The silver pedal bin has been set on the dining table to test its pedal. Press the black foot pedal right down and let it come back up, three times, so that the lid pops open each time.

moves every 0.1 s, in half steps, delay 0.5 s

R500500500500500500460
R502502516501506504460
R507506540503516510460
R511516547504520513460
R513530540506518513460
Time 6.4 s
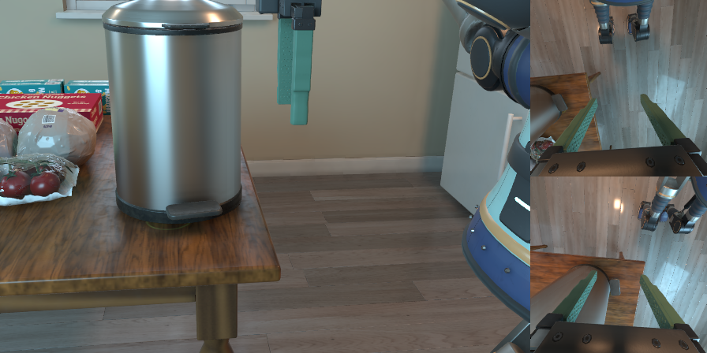C521 R512544490499600499513500401080e573495527 L507541410501600499514499401080e539498350

R512538530505516509460
R514540527505516509460
R510538520505512509500e499588519
R503536512504510507500e515532508
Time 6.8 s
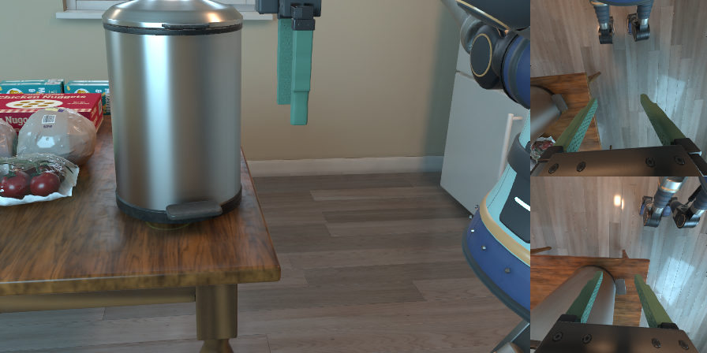C521 R513545495495600501505501400054e576498529 L507541410501600499514499401080e539498350

R503536510504512505500
R505536509502512506500
R505536509502510506500
R502536508502510508500
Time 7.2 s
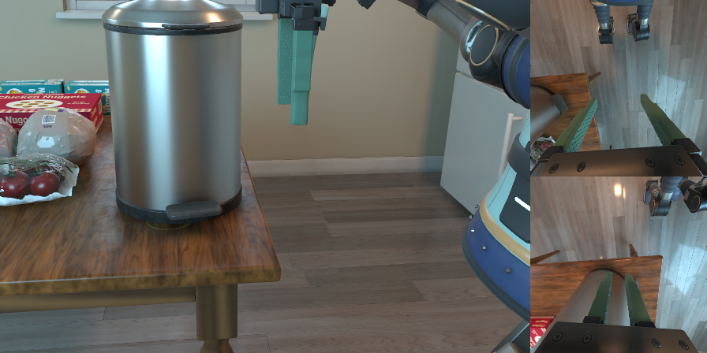C521 R516553502487599505492504400018e580515536 L507541410501600499514499401080e539498350

R491546498503516510500
R473570487504524515500
R453580474505528519500e440574509
R437566462505528519500
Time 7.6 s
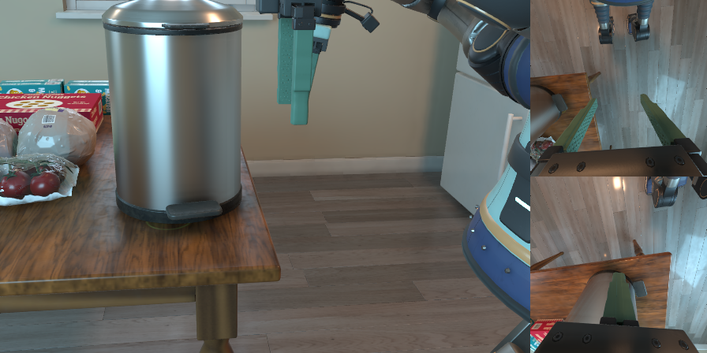C521 R516561504483598508484506401000e585517537 L507541410501600499514499401080e539498350

R424552451506530521500
R418540446508532521500e381642452
R413528441508532523500e384614433
R409520440508532523500e389572423
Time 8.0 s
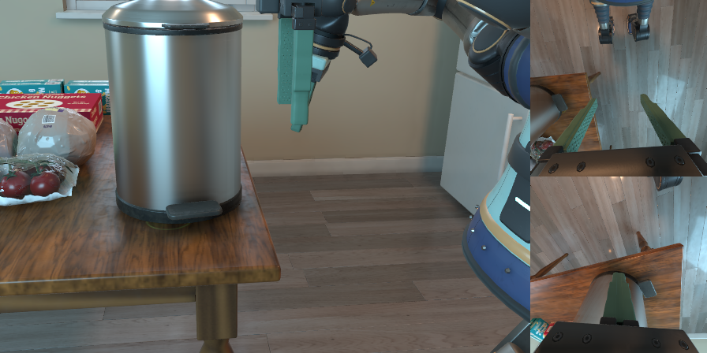C521 R513574503476596515470507405000e586516537 L507541410501600499514499401080e539498350

R409516442508530521500e400532426
R410512446507524517500e412500431
R420512458506516513500e432488444
R438512478502508508500e459482466
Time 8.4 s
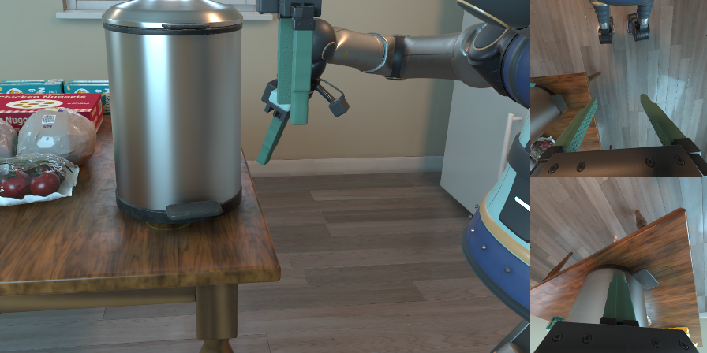C521 R497585493467591525448505415000e564544533 L507541410500600499514499401080e539498350

R463512494e482484486
R484506500
hold
hold
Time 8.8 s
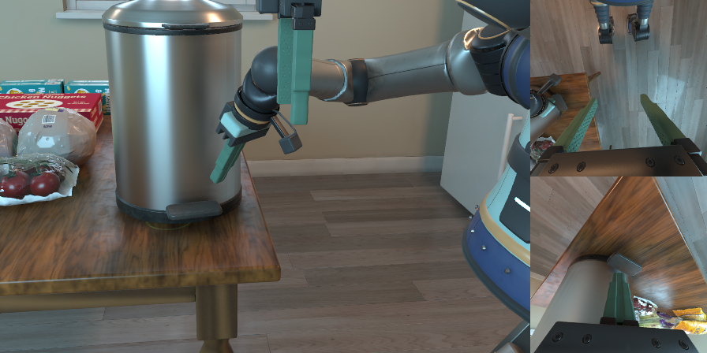C521 R478589481462585537431501428000e542553517 L507541410501600499514499401080e539498350

hold
hold
R498514515
R497530526
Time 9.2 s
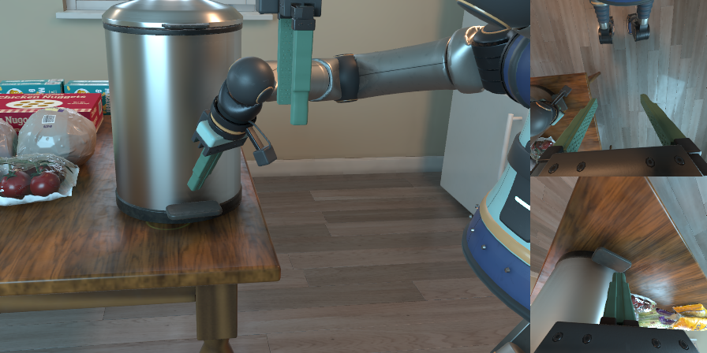C521 R471591479461584538429500429000e536550512 L507541410501600499514499401080e539498350

R497548528
R498558521
R497558513
R499548504
R499544498
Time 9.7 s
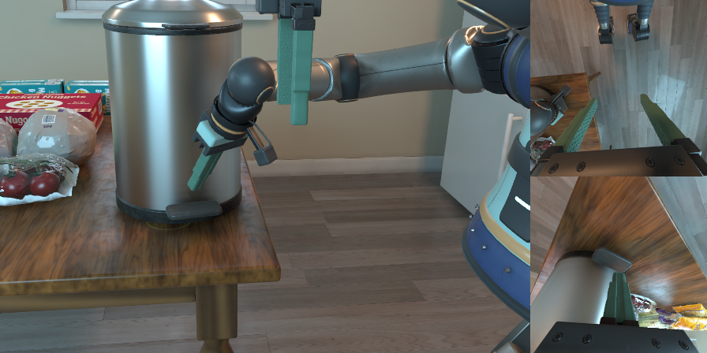C521 R471592480461584538430500429000e537551513 L507541410501600499514499401080e539498350

R499558498
R500560500
R499556498
hold
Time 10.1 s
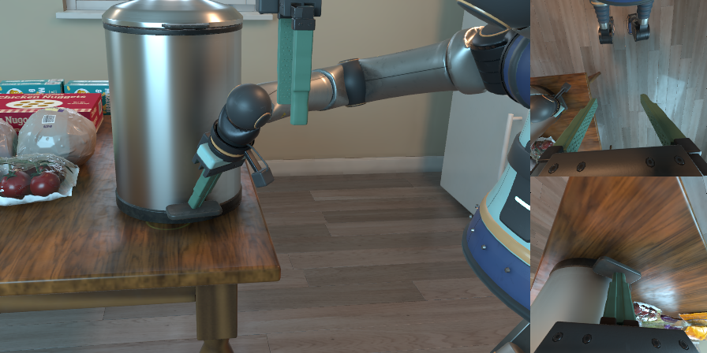C521 R470602485461584539430500429000e540553515 L507541410501600499514499401080e539498350

R501530498
hold
hold
hold
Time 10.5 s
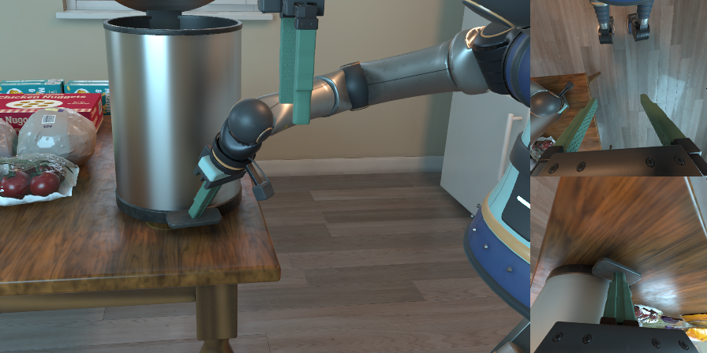C521 R470607485460583540429499429000e541555515 L508541410500600499514499401080e539498350

R501506498
R501486498
R501468498
R500454500
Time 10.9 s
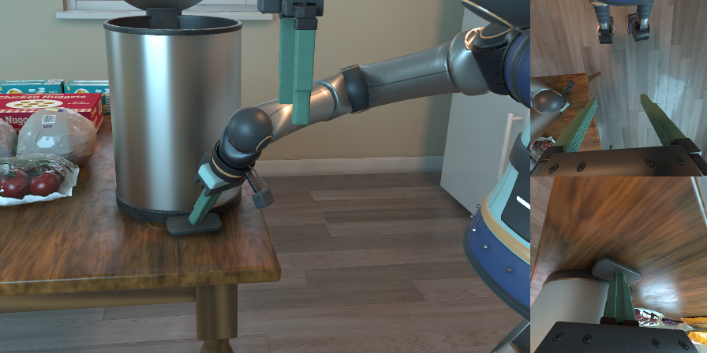C521 R470610485460583540429500429000e541556514 L508541410500600500514499401080e539498350

R500462500
R498472501
R500482500
R500488500
